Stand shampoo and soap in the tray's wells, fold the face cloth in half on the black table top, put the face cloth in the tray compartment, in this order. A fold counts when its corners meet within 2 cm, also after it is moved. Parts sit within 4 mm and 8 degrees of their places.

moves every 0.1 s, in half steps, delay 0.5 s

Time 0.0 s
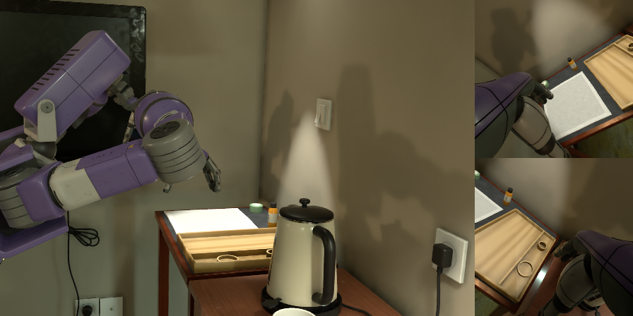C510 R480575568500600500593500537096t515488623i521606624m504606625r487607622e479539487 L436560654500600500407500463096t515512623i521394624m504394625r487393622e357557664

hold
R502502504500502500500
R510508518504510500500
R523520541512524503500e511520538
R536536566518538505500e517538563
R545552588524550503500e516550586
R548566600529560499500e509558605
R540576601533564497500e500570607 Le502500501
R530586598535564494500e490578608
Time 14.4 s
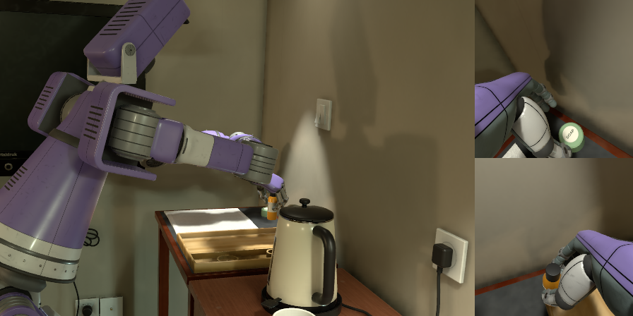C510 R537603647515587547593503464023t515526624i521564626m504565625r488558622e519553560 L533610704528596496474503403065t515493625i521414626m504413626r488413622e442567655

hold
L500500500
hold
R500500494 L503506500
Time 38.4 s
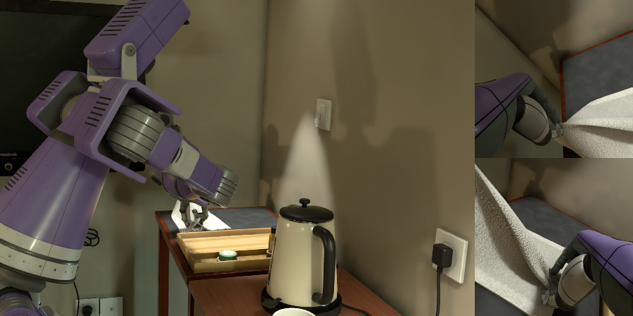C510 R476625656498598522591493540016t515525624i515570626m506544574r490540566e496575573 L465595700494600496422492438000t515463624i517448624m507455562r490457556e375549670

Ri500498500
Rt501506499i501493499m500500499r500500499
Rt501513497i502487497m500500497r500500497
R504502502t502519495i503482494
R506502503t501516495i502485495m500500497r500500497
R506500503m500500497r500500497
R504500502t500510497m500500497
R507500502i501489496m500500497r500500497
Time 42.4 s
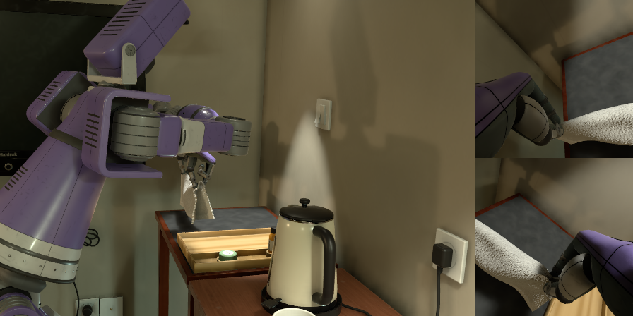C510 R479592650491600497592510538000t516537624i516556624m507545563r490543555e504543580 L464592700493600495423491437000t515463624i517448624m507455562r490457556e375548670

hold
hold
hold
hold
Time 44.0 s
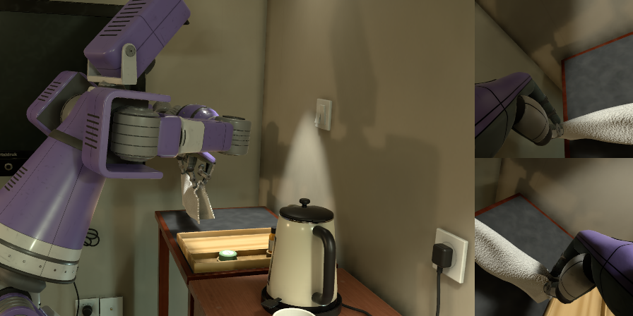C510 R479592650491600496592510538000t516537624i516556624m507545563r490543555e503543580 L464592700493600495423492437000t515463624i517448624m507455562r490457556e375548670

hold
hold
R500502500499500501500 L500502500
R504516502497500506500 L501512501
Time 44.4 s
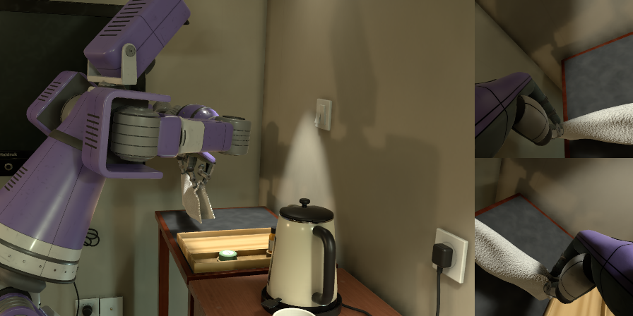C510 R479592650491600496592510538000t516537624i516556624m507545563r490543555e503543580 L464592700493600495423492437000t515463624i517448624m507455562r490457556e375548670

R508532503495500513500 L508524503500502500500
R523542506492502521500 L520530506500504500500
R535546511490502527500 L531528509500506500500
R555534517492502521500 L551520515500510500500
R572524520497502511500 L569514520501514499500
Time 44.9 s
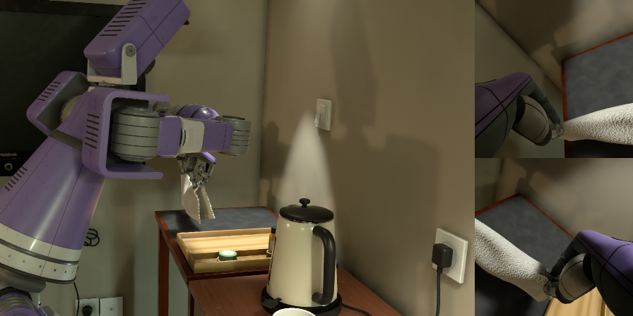C510 R479593650490599496592511538000t516537624i516556624m507545563r490543555e503544580 L464593700493600495423492437000t515463624i517448624m507455562r490457556e375549670

R576520521498502504500 L576516521501516499500
R577524523500504500500e496496504 L576522521500516500500
R573530521 L573532521500514500500
R566538520503502494500 L567540521501512499500
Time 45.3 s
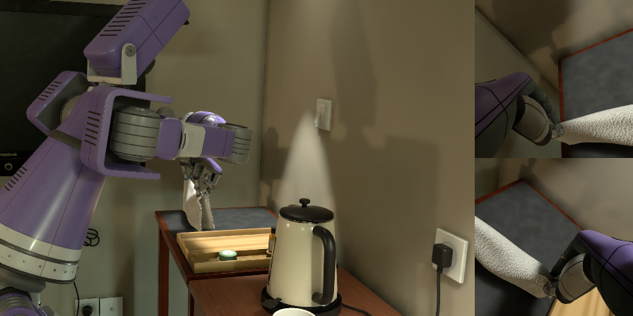C510 R484602651475596490589527536000t516537624i516555624m507545563r490543555e505550577 L469598702493600495420491440000t515463624i517448624m507455562r490457556e382554671

R558546517506502486500 L560552517501512499500
R548546515509502478500 L552560514501510499500
R535548511509502475500 L542564512501508499500
R524546508509502478500 L529562511503506500500
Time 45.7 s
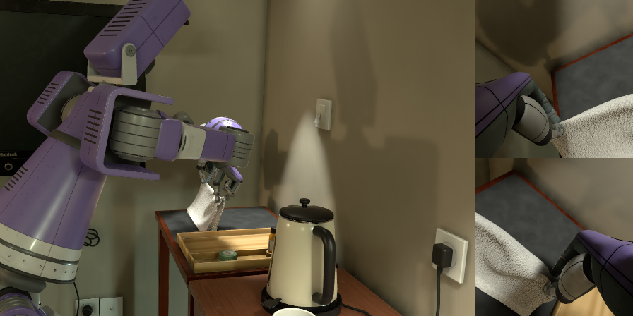C510 R500607656471595489589531534000t516537624i516555624m507545563r490543555e504550578 L485603706493600495414491450000t515463624i517448624m507455562r490457556e400560671

R515542505506502486500 L518552507
R508532503503500492500 L510538504500502500500
R503516500t501511496i502490496m500500502r500499503 Lt501488496i502508496m500500502r500500502
Rt500499499i500501499m500500505r500497506 L500504500t500500499i499496500m500501507r500501505
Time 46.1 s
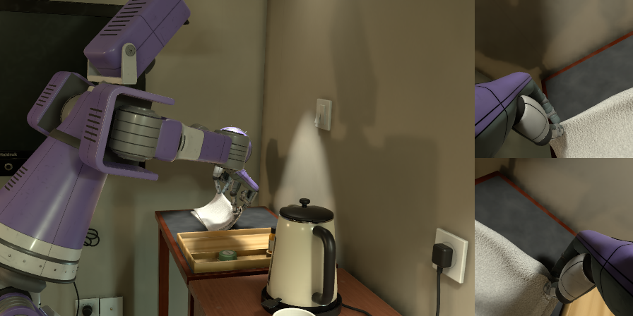C510 R513617660482598493592519533000t516537624i516555624m507545563r490543555e501554579 L498614710493600496410492457000t516463624i517448624m507455562r490457556e415565668

Rt499491501i499509501m500498508r500499507 Lt499508500i498487501m500503508r500501505
Rt499490501i499510501m500499509r500498508 Lt499511501i497486502m500501508r500503507
R501500501t499490501i499510501 Lr500501505
Rt500496500i499504500m499500502r500499503 Lt500504501i500496501m499499503r500501504
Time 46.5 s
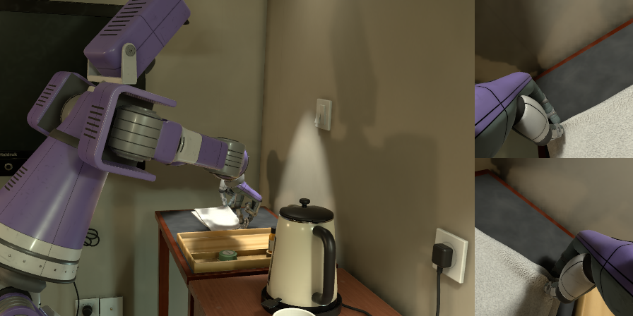C510 R516625661491600497594509533000t516537624i516556624m507545563r490543555e499558579 L502624711492600496409491460000t516463624i517448624m507455563r490457556e420568666

Rt500499500m499500502 Lm499500502
Ri500499500 Lr500500501
Ri500499500m500500501 L500498500m500500501
R500498500t500497500i500503500 L500496500t500501500i499499500
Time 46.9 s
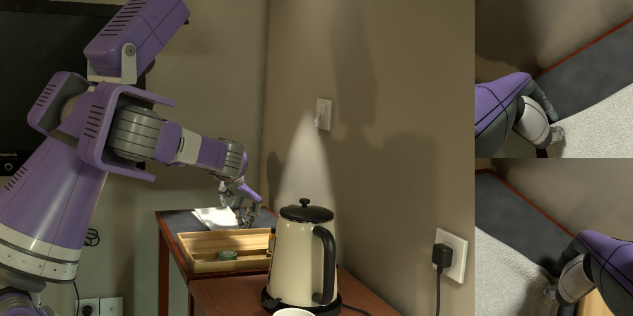C510 R516625661492600497594509533010t515529624i515565625m507543572r490540564e499558579 L502624711492600496409491460010t515471624i515435625m507457572r490460563e420568666

R500492500t500495500i500504500 L500494500t500505500i499495500
R500488500 L500488500
R501482501 L503480500
R503474500 L504476502
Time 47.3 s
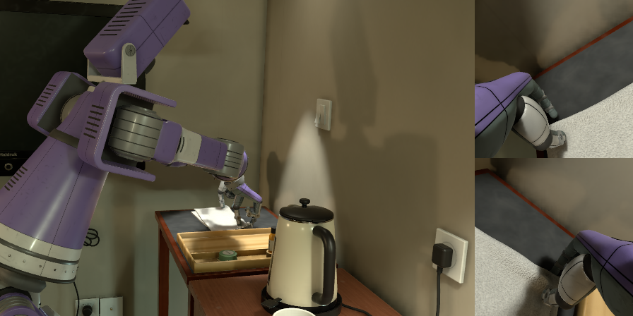C510 R516625661492600497594509533013t515527624i515567625m506543574r490540566e499558579 L502624711492600496409491460013t515473625i515433626m506457574r490460566e420568666

R503478500 L503480500
R500486500 L500484500
R500492500
hold
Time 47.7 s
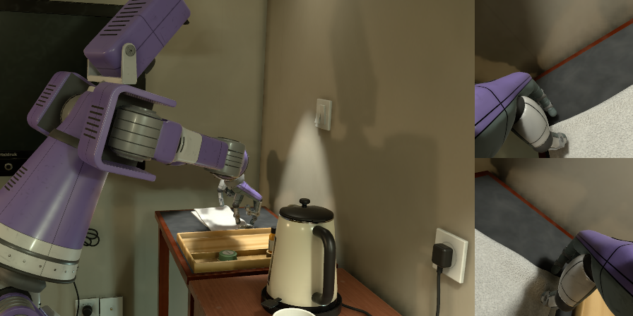C510 R516622661492600497594509533020t515522624i515571625m506543574r490540566e500557579 L502622711492600496409492460020t515477625i515429626m506456574r490460566e420567666

hold
hold
R487502498t500505500i500495500e501494501 L489500494501500499500t500493500i500507500e476498507
R472504494500500497500e503498497 L472502488502500496500t501493499i501508499m500500499
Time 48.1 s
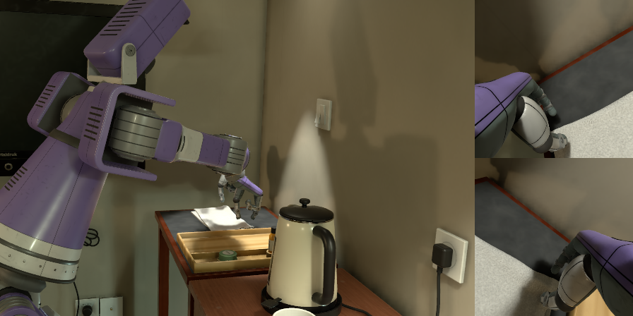C510 R517619661492600497594509533020t515522624i515571625m506543574r490540566e501555579 L502618711492600496409492460021t515478625i515429626m506456574r490460566e420566667

R454504489502500493500t500505500i500495500e502516493 L452504482503500494500t500497500i500505499m500500499
R441504487503500492500t500501500i500499500e499524493 L440506475502500493500t500497499i500505499m500499500
R438506487503500492500t500505499i500494499m500500499 L433508473502500493500t500491498i501510498m500500499r500500498
R441510487502500493500t500501500i500498500m500501500 L437510475502500493500t500499500i500501500m500500501r500500501
R455518491502500496500t500504499i500495499e486530500 L457516481502500496500t501494499i501506499m500500499r500500499
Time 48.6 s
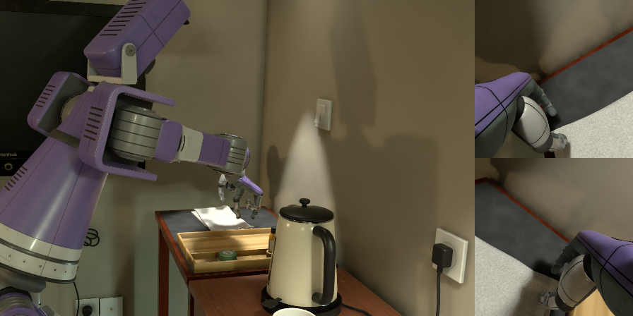C510 R515619661492600497594509533017t515524624i515569626m506543574r490540566e502555579 L501618710493600497409493460016t515475625i515431626m506457574r490460566e414566668

R475524494t501510498i501489497m500500498r500501498e486532500 L475524488500500497500t500504501i499494501m500500501r500500501
R489526497t500501500i500498500m500499500r500501500 L487526493
R497522500t500497501i499504501m500500501r500500501 L493522498
L499514501
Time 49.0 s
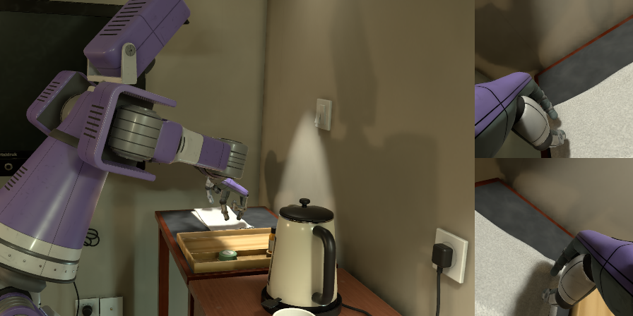C510 R503620658498600499594502533010t515529624i515564625m506543574r490540566e501559578 L488620705498600499409498459004t515468623i516441624m506456573r490460565e395566669

R500504500t500497501 L500506500
R500500500
hold
hold
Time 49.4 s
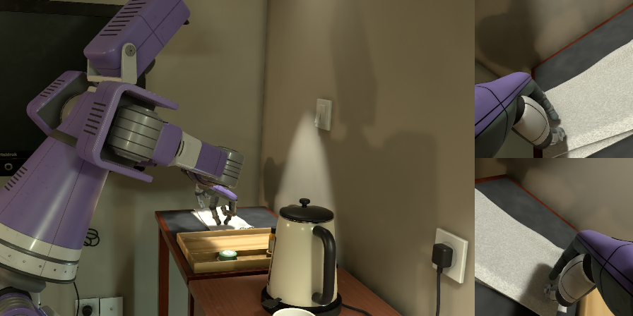C510 R498624657499600500594501533000t516535623i516557624m506543573r490541565e499564577 L483624703500600500409500459007t515469624i515438625m506456574r490460566e391567668

Ri500502500
Ri500501500
R500502500 L500502500
hold
L500502500
hold
R506500497 L497502494
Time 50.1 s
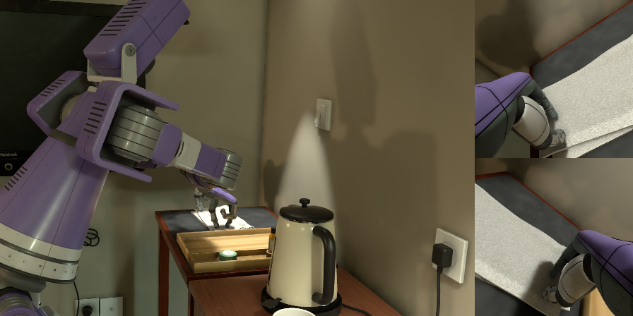C510 R498626657499600500594501533009t515530624i515563625m506544575r490540566e498564577 L482626703500600500409500459010t515471624i515436625m506456574r490460566e391567668

R509502495i500501500 L493502487
R511502492 L493502484
R513500490t499499500i499502501 L492500483t500500501
R514500492 L492502483
R513500493 L492502483
R511502492t499500500 L493500484t500501500i500501500
R511500492t499501500 L493502484t501502500
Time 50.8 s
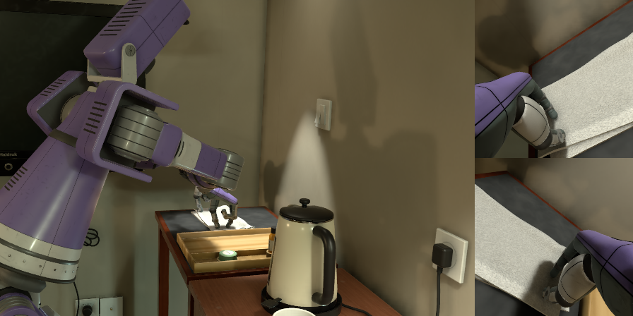C510 R499626656499600500594501534009t516529624i516563625m506544575r490540566e499565576 L481626701500600500409500459010t515470624i515435625m506456574r490460566e389567668

R511500492 L493502484
R511500492 L493502484t501503500
R507502496 L496502490
Ri500501499 Lt501503501i500501500
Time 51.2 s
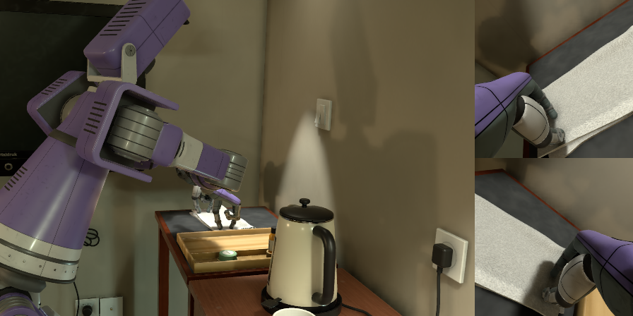C510 R502626654499600500594501534011t515528625i515565626m506544575r490540566e502565574 L480626698500600500409500459009t514469625i515435625m506456574r490460566e386567668

hold
Rt500502499i500501499
R501500499 L499500499
L497500494
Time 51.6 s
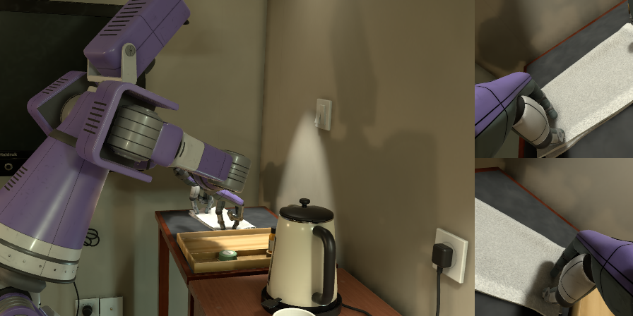C510 R504626653499600500594501533011t515529625i515565626m506544575r490540566e503565573 L478626695500600500409500459009t515470624i515435626m506456574r490460566e384566667

R504500499t500505499i500497500m500500499r500500499 L495502491
R506500497t501511497i501491498m500500497r500500497 L495502489
R507500496t502518495i503484495 L493500487
R504502496m500500497r500500497 L493500487
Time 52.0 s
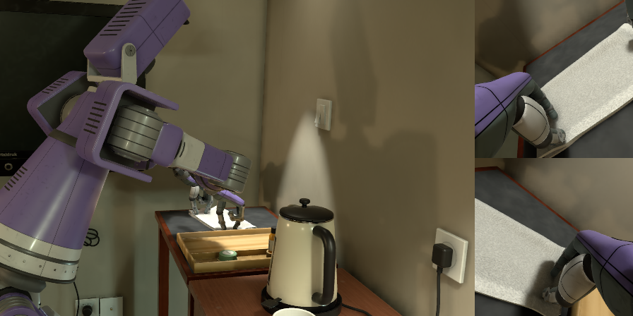C510 R504626653499600500594501533010t515529624i515565625m506544575r490540566e504565573 L478626694500600500409500459009t515470625i515436626m506456574r490460566e384566667

R503502497t501506499i501495499m500500497r500500497 L493502490i500501499
Rt500502500i500498500m500500497
R501500499t499499500i499500500m500500497r500500497 Lt500502499
Rt499499501i499501501m500500497r500501497 L501500499t500501499
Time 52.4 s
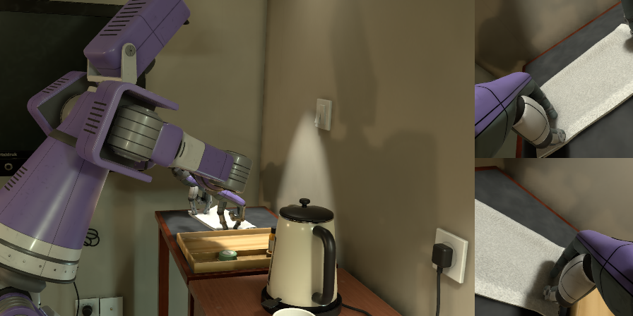C510 R505626652499600500594501533004t515534623i515562624m506544574r490540565e504565572 L478626693500600500409500459010t515471625i515436626m506456574r490460566e383566667

Rt499498501i499502501m500500497
Rt500498501r500501499 Lt500501500i500499500
Rt500496501i500503501m500500501r500500502 L500500500
Rt499492501i499506501m500499505r500499505 Lt500495499i501504499m500500499r500500499
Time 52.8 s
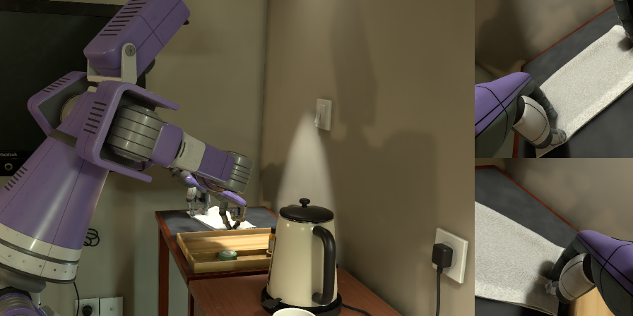C510 R505626652499600500594501534000t516540622i517557624m506544569r490540561e505565572 L476626691500600500409500459011t515472625i515436625m506456574r490460566e381565667

Rt499490501i499507501m500500505r500499506 Lt500490498i501508498m500500497r500500497
R500500500i499507501m500501504r500499505 Lt501486496i502512496
Rt500493501m500500502r500500503 Lt501490497i501509497m500500497r500500497
Ri499505501m500500502 Lt500497500i500503500m500500497r500500497
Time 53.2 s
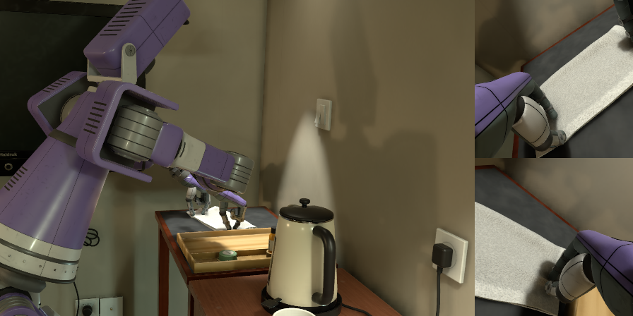C510 R506626652499600500594501533000t516538623i516558624m507544566r490541559e505565572 L476626691500600500409500459012t515473624i515436625m506456574r490460566e382565667

R500498500 L500498500t500502501i500498501m500500497
Rm500500502 L500496500t500503501i500497501m500500497r500500497
R501494501 L500492500t500502501i500497501m500500497r500499498
R501490501 L501488501t500502501i499497501m500500498
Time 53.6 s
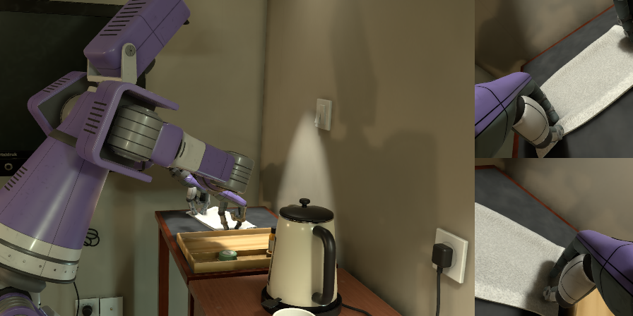C510 R506626652499600500594501533010t515529624i515564625m507544572r490540565e505565572 L476626691500600500409500459000t516462622i517445622m506456571r490460563e382565667

R506480503t501500500i500500499 L507480507t500502501i499498501m500500501r500499501
R514474509t500499500i500501499 L518472516t500507501i499492501m500500504r500501506
R532474522499492501500t500496500i500504500 L540474533500496503500t500512501i499488501r500501506
R549478534497484506500 L558480552498490507500r500501505
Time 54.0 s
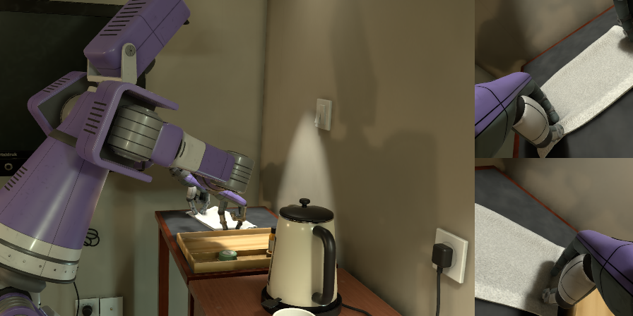C510 R506625652499600500594501533014t515527625i515567626m507544574r490540566e505565572 L476625691500600500409500459001t516465623i517442623m507456568r490459559e381565667

R559490538496480507500i500503500 L568490559496488510500m500500502
R557498537497478508500 L565498557496488510500m500500502
R542506526498484507500 L547506541498492507500m500500502
R524510513500492503500 L529510525500494503500m500500502
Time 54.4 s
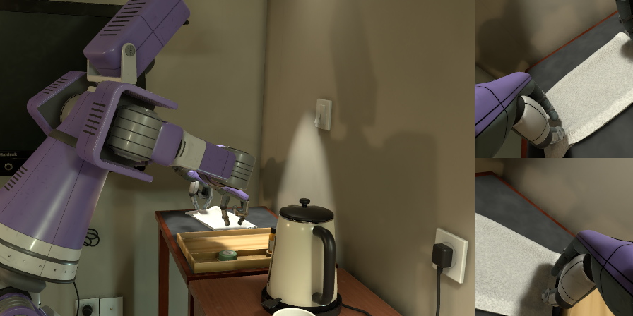C510 R509620654499600499593501536016t515525625i515568625m507544574r490540566e506562572 L481620695499600500409499458011t515471624i516435625m507456570r490460564e386565668

R507508504500496500500 L511510512
hold
hold
hold
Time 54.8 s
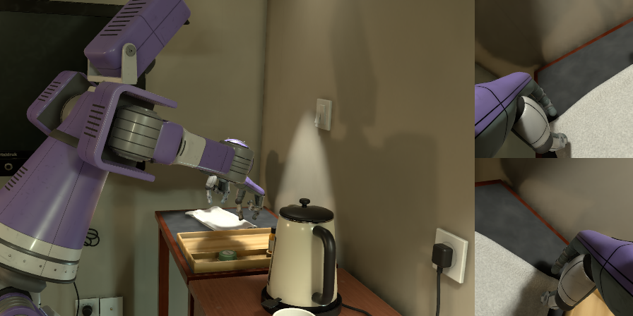C510 R521619661493600496587508548020t515523625i515571625m507544574r490540566e504559576 L494619706493600496413492452020t515478624i515429625m507456572r490460566e407568668

R500504500
R499512501 L499510499
R497520500 L496520498
R497524500499500501500 L497526500
R500524500 L500522500500498503500
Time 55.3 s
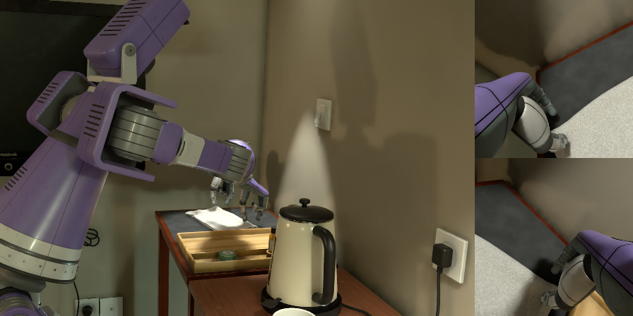C510 R521620662493600496586508550020t515523625i515571625m507544574r490540566e503559576 L495620707493600496414492450020t515478624i515429625m507456574r490460566e409568668

R500520500 L500520500
R500514500 L500514500500500500500
R499508501 L499508499
R499506499 L499506499
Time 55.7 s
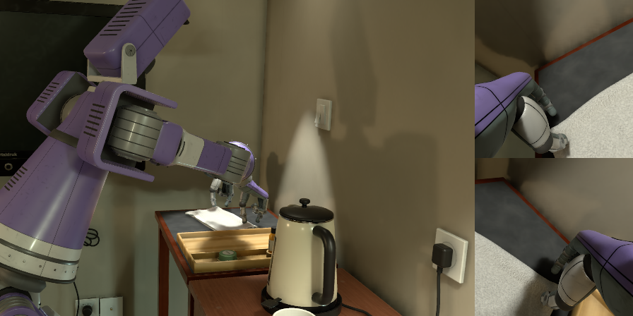C510 R521623662493600495586508550020t515523625i515571625m507544574r490540566e501561577 L494623707493600496414492450020t515478624i515429625m507456574r490460566e409570667

L500506500
Rt500504500i500498500 Lt500497500i500502500
R499504499t500506500i500496500 L497506500t500495500i500504500
R496506498 L494506497
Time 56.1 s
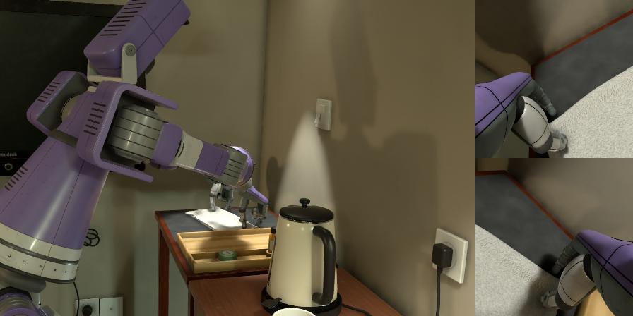C510 R521627662493600495586509550020t515522625i515571625m507544574r490540566e500562577 L495627707492600496414491450021t515478624i515429625m507456574r490460566e410571666

R496506496t500506500i500495500 L494506497t500494500
R496504496t501507500i500495500 L494504497t500495500i500505500
R496504496i500495500 L493504498t500495500
R496504496t500506500i500495500 L493504498t500495500i500504500
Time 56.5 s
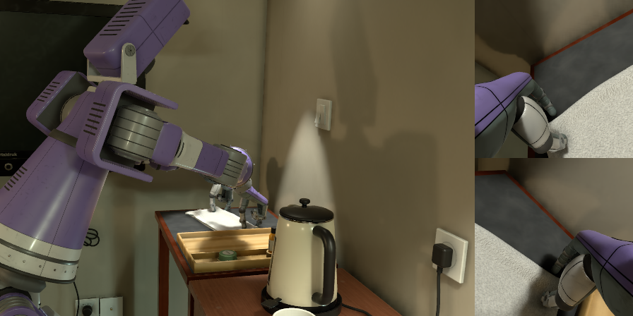C510 R521627662493600495586509550019t514523625i515571625m507544574r490540566e500562577 L494627707492600496414491450020t515477624i515429625m507456574r490460566e409571666

R494506497t500507499i500495500 Lt500495500i500505500
R496506498500500500500t500507499i501494500 L496506498t500495500
R497504497t501507500i501494500 L494506497t500495500i501505500
R497504497t501506500i501494500 L493506498t500494500i501505500
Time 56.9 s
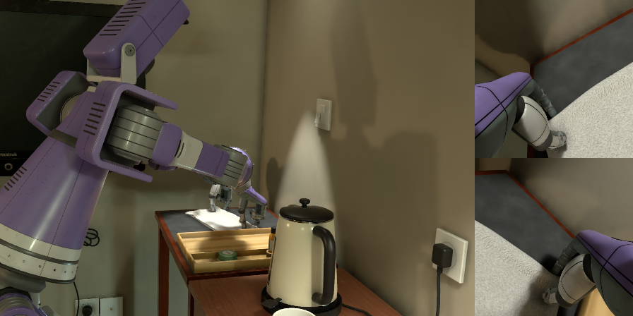C510 R520627661493600495586509550011t515529625i515566625m507544574r490540566e501563576 L493627706492600496414491450012t515472625i515434625m507456574r490460566e408571666

R496506496500500500500t501506500i501493500 L493506498t500494500i501506500
R496506496t501508499i501492499 L494506497t500494500i501506500
Rt500508499i501491498 L496506498t500493499i501508499
Rt500507499i500494498 Lt500492499i500504499
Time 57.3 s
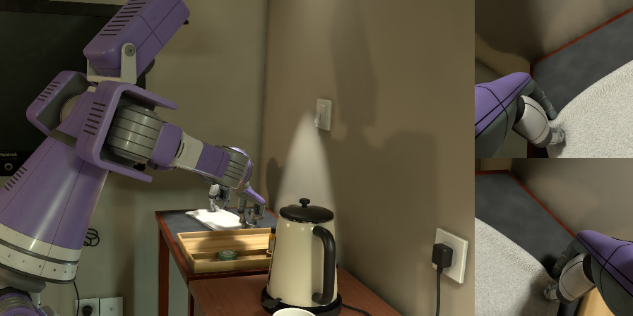C510 R518627661492600495586509550003t514534625i515561626m507544574r490540566e502563576 L492627705492600496414491450006t515468625i515438626m507456574r490460566e407571667

Rt501511496i502487496m500499499r500500499 Lt500491497i501510497
R500506500t502519493i504479493m500500497r500500497 Lt501484495i503518494m500500498r500499498
Rt503524490i505473489 Lt502477491i504525490m500500497r500500497
R500504500m500500497r500500497 Lt502477491i504525490m500500497
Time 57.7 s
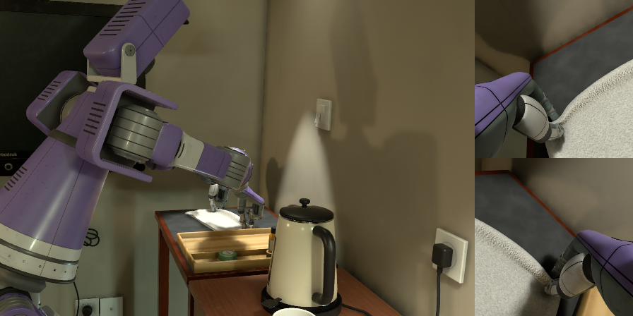C510 R518627660493600496586509550000t515538626i516558627m507544574r490540566e502563575 L491627705492600496414491450000t515463625i516440627m507456574r490460566e405571667

Rm500500497r500500497 Lm500500497r500500497
Rm500500497 Li500523490m500500497r500500497
R499502499m500500497r500500497 L500502500m500500497
R496486496m500500497r500501497 L494486497m500500497r500500497
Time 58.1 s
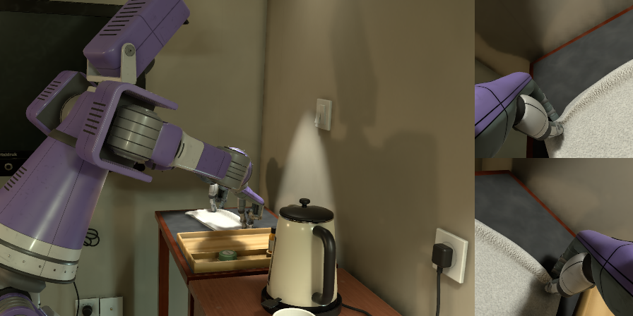C510 R518627660493600495586509550000t515539625i518556627m507544573r490540564e502563575 L491627705492600496414491450000t515461625i516442627m507456573r490459565e405571667

R492464494500498500500m500500497 L489464497m500500497
R486438491500498503500m500500497r500501497 L485436493499500501500m500500497r500499497
R482418487m500500497r500501498e529462489 L480416488496502504500m500500497
R485410481497498503500e536442488 L479410478496500507500r500499498
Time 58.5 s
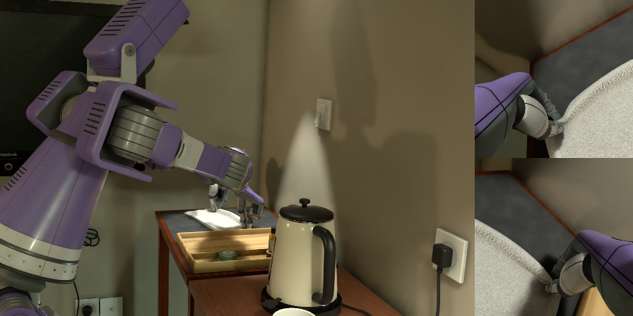C510 R518627660492600496586509550000t514539625i516556627m507544569r490540561e502563575 L491627705492600496414491450000t515460625i519443627m507456569r490460561e405571667

R491416473496492504500m500501498r500501499e539442482 L479414467494496508500m500499498r500499499
R506434463494482506500r500501499 L481434446493486510500
R522448459494470506500 L482450429493476510500r500499499
R532470458494464506500 L483470419493472510500
